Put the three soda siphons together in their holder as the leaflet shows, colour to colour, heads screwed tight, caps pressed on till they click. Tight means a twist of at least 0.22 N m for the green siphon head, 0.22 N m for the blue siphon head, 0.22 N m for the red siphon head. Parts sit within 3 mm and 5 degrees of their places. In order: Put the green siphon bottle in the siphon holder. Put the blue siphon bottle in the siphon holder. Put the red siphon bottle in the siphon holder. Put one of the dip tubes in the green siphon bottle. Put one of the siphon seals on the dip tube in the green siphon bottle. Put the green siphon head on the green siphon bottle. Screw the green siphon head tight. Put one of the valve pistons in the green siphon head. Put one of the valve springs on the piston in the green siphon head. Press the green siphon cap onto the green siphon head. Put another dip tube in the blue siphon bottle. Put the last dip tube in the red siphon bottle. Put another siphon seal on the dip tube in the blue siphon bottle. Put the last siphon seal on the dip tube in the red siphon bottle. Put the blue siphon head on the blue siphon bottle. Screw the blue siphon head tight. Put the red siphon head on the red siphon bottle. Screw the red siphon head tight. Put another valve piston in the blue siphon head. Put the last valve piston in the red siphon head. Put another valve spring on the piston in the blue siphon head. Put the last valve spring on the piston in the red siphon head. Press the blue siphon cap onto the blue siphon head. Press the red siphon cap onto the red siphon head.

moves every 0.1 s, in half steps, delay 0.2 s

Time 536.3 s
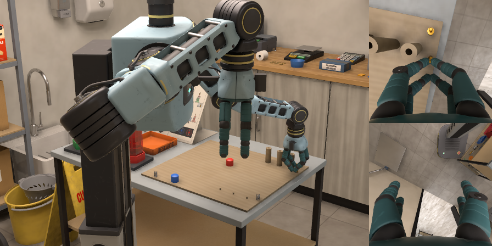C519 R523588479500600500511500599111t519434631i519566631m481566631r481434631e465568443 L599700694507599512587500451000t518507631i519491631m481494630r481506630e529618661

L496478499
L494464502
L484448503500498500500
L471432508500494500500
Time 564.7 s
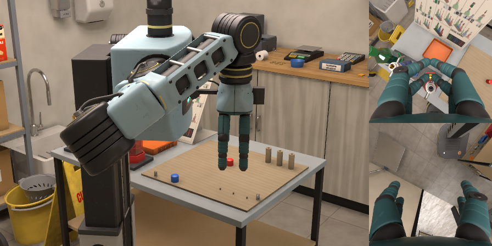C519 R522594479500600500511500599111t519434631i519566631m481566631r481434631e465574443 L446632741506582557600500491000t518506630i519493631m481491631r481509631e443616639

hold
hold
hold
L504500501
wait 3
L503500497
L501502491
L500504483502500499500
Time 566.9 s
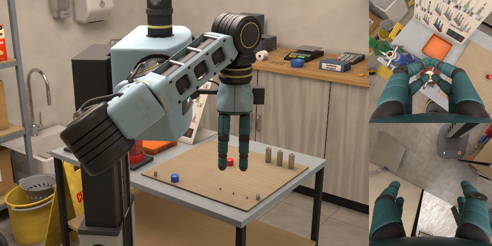C519 R522594479500600500511500599111t519434631i519566631m481566631r481434631e465574443 L446635732506581558600499491000t518506630i519493630m481491631r481509631e444619630

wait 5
L500500500
hold
L498502501
L498502501
hold
L500502500
hold
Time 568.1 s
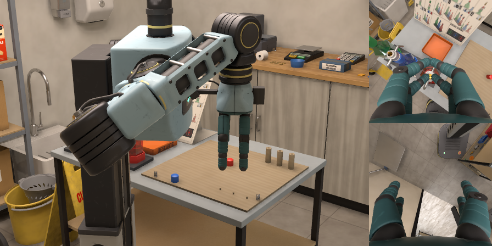C519 R522594479500600500511500599111t519434631i519566631m481566631r481434631e465574443 L445635732506582558600499491000t518506630i519493630m481491631r481509631e444619630

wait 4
L500502500
L500504500
hold
L503504501
L503504501i500504499
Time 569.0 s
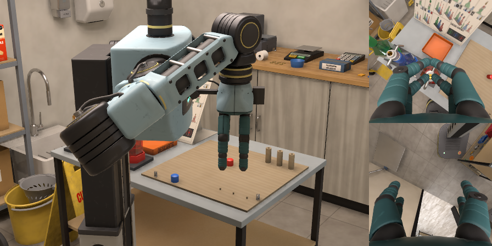C519 R522594479500600500511500599111t519434631i519566631m481566631r481434631e465574443 L445636732506582558600499491000t518506630i519493630m481491631r481509631e444619629

L503504501
L503504501
L502506499
L500506500
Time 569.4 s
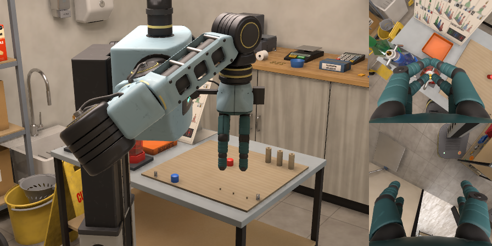C519 R522594479500600500511500599111t519434631i519566631m481566631r481434631e465574443 L445636732506582558600499491000t518506630i519493630m481491631r481509631e444619629

hold
hold
hold
L503504501
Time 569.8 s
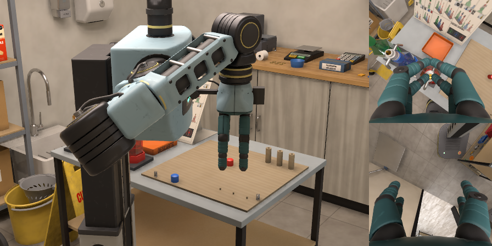C519 R522594479500600500511500599111t519434631i519566631m481566631r481434631e465574443 L445637732506582558600499491000t518506630i519493630m481491631r481509631e444619629

L503508501
L503514501
L502518499
L502518499
L502514499
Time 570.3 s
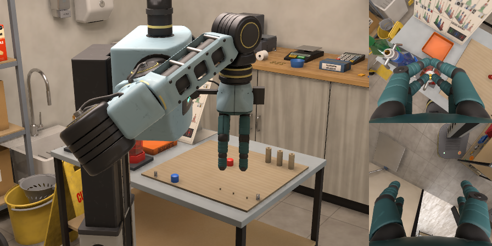C519 R522594479500600500511500599111t519434631i519566631m481566631r481434631e465574443 L445639732506582558600499491000t518506630i519493630m481491631r481509631e445620629

hold
hold
hold
L501490502
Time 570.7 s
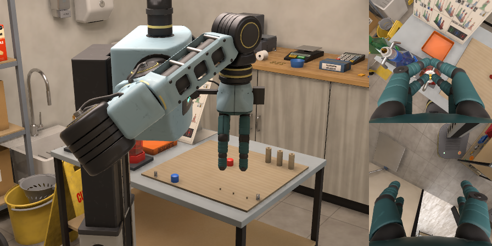C519 R522594479500600500511500599111t519434631i519566631m481566631r481434631e465574443 L445641732506582558600499491000t518506630i519493630m481491631r481509631e446620628

L501480502
L501464504499500503500
L501458504497500503500
L501466504
L501484502
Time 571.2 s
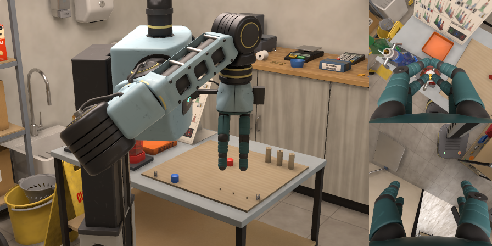C519 R522594479500600500511500599111t519434631i519566631m481566631r481434631e465574443 L445637732505582557600500491000t518506630i519493630m481491631r481509631e444619630

L503500501498500501500
L502510499
L502512499
L500510500i500503498
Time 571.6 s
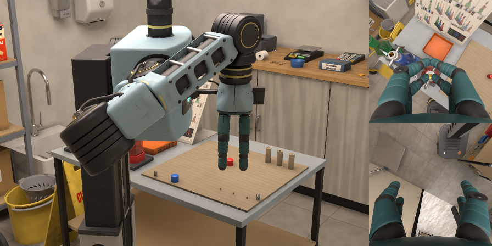C519 R522594479500600500511500599111t519434631i519566631m481566631r481434631e465574443 L445634732505583556600501491000t518506630i519493630m481491631r481509631e443618631

L503506501
L503504501
Li500503499
L503502501
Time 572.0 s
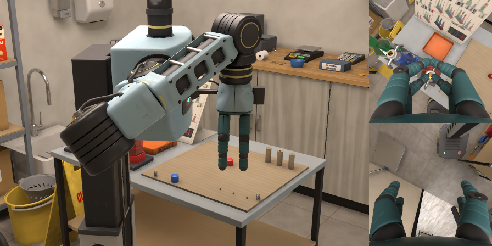C519 R522594479500600500511500599111t519434631i519566631m481566631r481434631e465574443 L445636732504583556600501491000t518506630i519493630m481491631r481509631e444618630

L503502501
L501504502
L501506502
L500506500
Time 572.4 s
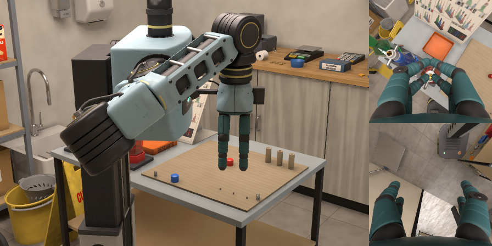C519 R522594479500600500511500599111t519434631i519566631m481566631r481434631e465574443 L445636732504583556600501491000t518506630i519493630m481491631r481509631e444618630

hold
hold
hold
L503504501
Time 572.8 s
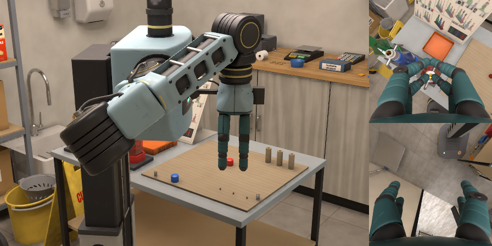C519 R522594479500600500511500599111t519434631i519566631m481566631r481434631e465574443 L445637732504583556600501491000t518506630i519493630m481491631r481509631e444619630

L503508501
L503514501
L500518500
L500518500
L500514500
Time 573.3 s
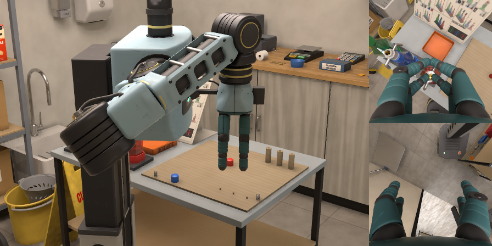C519 R522594479500600500511500599111t519434631i519566631m481566631r481434631e465574443 L445638732505583556600501491000t518506630i519493630m481491631r481509631e445619630

hold
hold
Li500504498
L503502501
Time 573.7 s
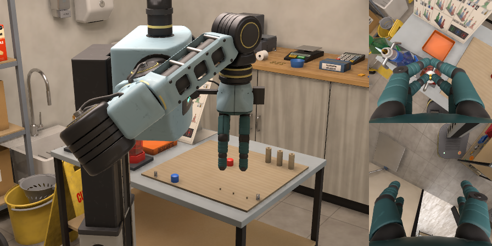C519 R522594479500600500511500599111t519434631i519566631m481566631r481434631e465574443 L445640732504583556600501491000t518506630i519493630m481491631r481509631e445620629

hold
Li500504499
hold
hold
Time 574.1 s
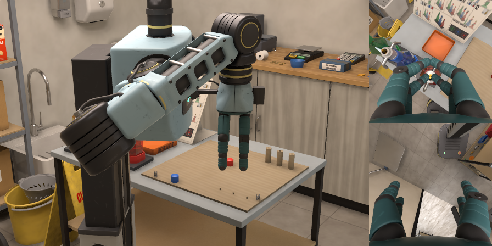C519 R522594479500600500511500599111t519434631i519566631m481566631r481434631e465574443 L445641732504583556600501491000t518506630i519493630m481491631r481509631e445620629

Lt500502500i500500499m500500499r500500499
Lt500509500i500492500m500495500r500506500
Lt500513501i500488501m500491501r500510501
Li500489501m500491501r500509501
L500500500m500494500
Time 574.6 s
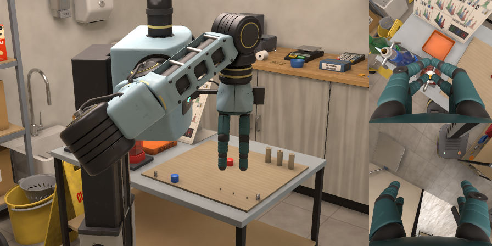C519 R522594479500600500511500599111t519434631i519566631m481566631r481434631e465574443 L445641732504583556600501491005t518511630i519490630m481488631r481511630e445620629

hold
hold
hold
Le525526510
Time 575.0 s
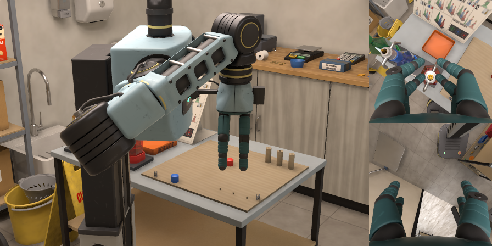C519 R522594479500600500511500599111t519434631i519566631m481566631r481434631e465574443 L445641732504583556600501491022t518519631i519481631m481481631r481519631e445620629

L503500501e553550524
Le577566539
Le588564546
Le592558552
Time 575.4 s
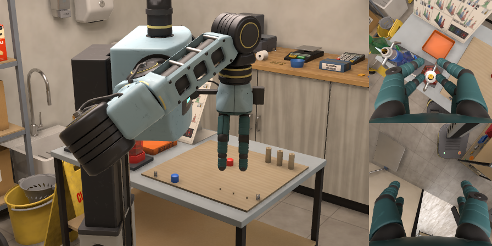C519 R522594479500600500511500599111t519434631i519566631m481566631r481434631e465574443 L445641732505583556600501491022t518519631i519481631m481481631r481519631e452626632

L500498500e581542550
L500490500e551524537
L503478497501502502500
L507470491501506502500
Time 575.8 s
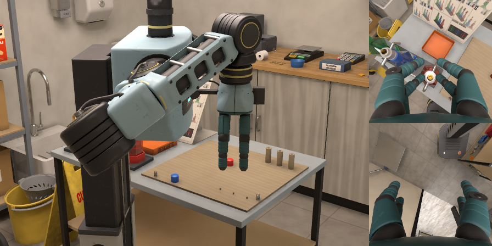C519 R523594479500600500511500599111t519434631i519566631m481566631r481434631e465574443 L445640732505583556600500490022t518519631i519481631m481481631r481519631e465634640

L515470482500514500500e476490487
L525480468500522500500e467488467
L535502456500530500500e464488440
L542530445500538500500e481496426
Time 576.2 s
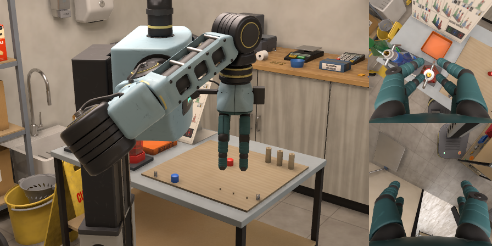C519 R522594479500600500511500599111t519434631i519566631m481566631r481434631e465574443 L447636730507582556599501486022t518519631i519481631m481481631r481519631e464634640

L547560441499542498500
L549584440499544498500e531516424
L550602442499544498500e555526434
L548612443499542498500e578534451
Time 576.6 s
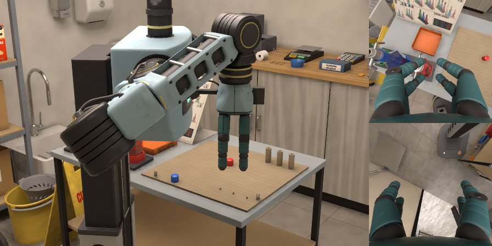C519 R522594479500600500511500599111t519434631i519566631m481566631r481434631e465574443 L455643720520582553593501463023t518519631i519481631m481481631r481519631e462633626

L546616444499540498500e594536467
L544618444499540498500e601532480
L545618446499538498500e598524489
R501500502 L545620446499538498500e589518494
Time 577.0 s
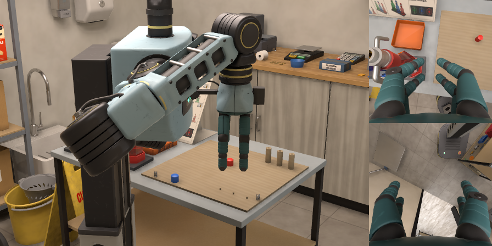C519 R522594479500600500511500599111t519434631i519566631m481566631r481434631e465574443 L462662710533582547582501442023t518519631i519481631m481481631r481519631e476639619

L542614449498536501500e573512496
L539604453498534501500e558508497
L531584462498528501500e539504497
L522562471498520501500e525502500
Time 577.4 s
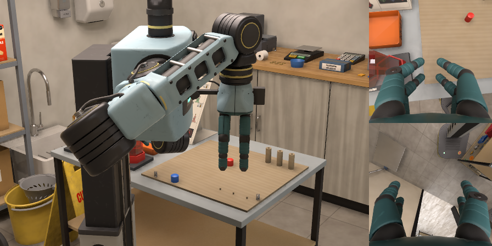C519 R523594479500600500511500599111t519434631i519566631m481566631r481434631e465574443 L469681701543581539568500426023t518519631i519481631m481481631r481519631e489642617

L515538482498514501500e515500501
L507522491
L503510497
hold
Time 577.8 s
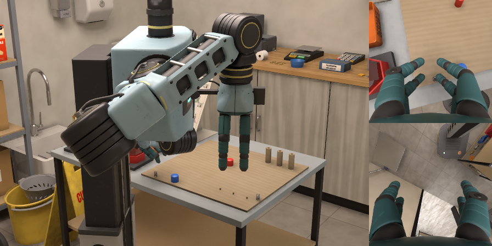C519 R523594479500600500511500599111t519434631i519566631m481566631r481434631e465574443 L473689697546582535560500420023t518519631i519481631m481481631r481519631e493642617

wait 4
L498500501
hold
hold
L499506498
L499512496
L499522492
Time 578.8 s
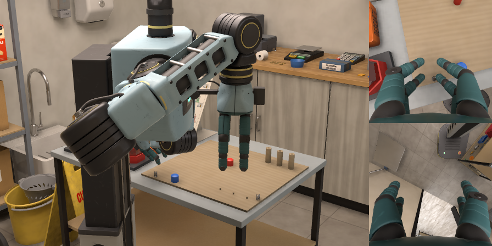C519 R523594479500600500511500599111t519434631i519566631m481566631r481434631e465574443 L472690697546582534560500420023t518519631i519481631m481481631r481519631e493642617

L500530489e513500500
L500536487e515500501
L500538487e513500502
L501534491501500502500
